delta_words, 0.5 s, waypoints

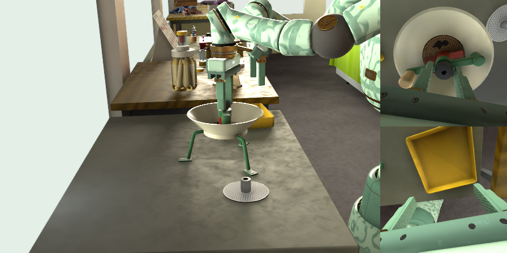R 200 343 1456, 0 100 0, -8 0 100, 110. L 75 334 1155, -1 100 -1, -44 -1 -90, 39. Base. Camera 494, -2 32 95, 100 5 0

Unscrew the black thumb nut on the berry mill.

L left 1 near 1 cw 29 close 34 B500500500
